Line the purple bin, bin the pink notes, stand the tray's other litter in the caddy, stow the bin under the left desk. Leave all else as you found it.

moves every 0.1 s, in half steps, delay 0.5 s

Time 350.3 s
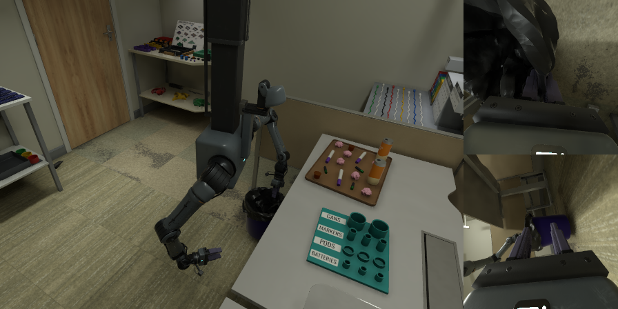C534 R498838501593510536490599497040e438747461 L588827609489594468565531569017e568699664

L500506500
hold
hold
hold
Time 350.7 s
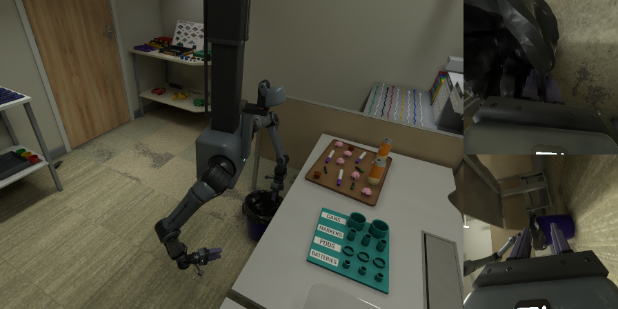C534 R498838501593510536490599497040e438747461 L588834609489594468565531569017e571704661

hold
L500500500502500500540
L500500500502500500540
L500500500500500500540
L502500500498500500540
L500500500498500502538
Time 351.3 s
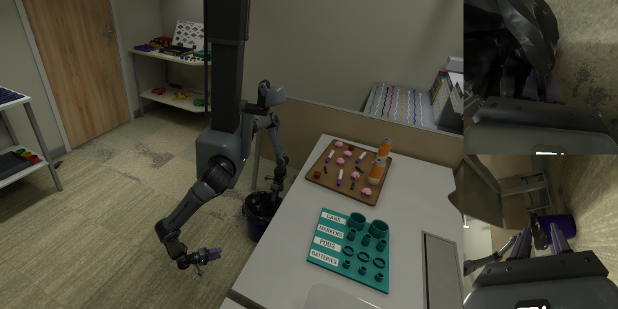C534 R498838501593510536490599497040e438747461 L588835609489594468565532569017e571704661

hold
hold
hold
L500496500
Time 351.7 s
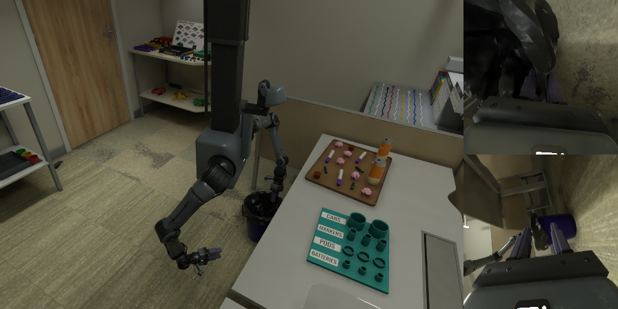C534 R498838501593510536490599497040e438747461 L588835609489594468566531569037e571704661

L504482504
L506464508502500498500
L506456512
L504452512
L502438510
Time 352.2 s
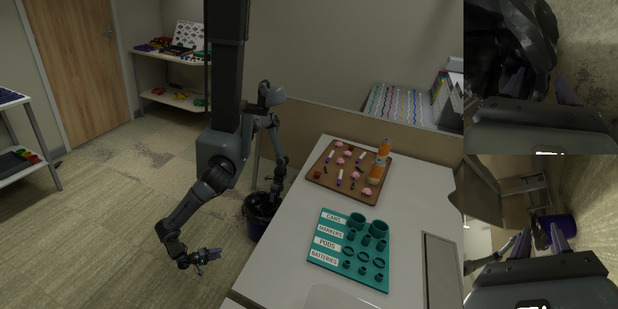C534 R498838501593510536490599497040e438747461 L588835609488594468565532569060e571704661

L500422506
L496414498
L490414490500500502500
L482416482
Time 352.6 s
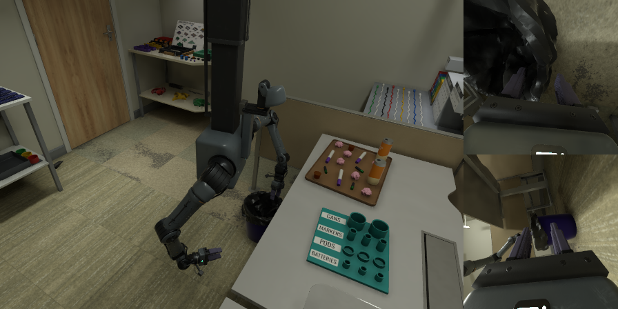C534 R498838501593510536491599497040e438747461 L589827611489594469566530569060e567698665

L479422478
L486454484
L496486494
L500498498
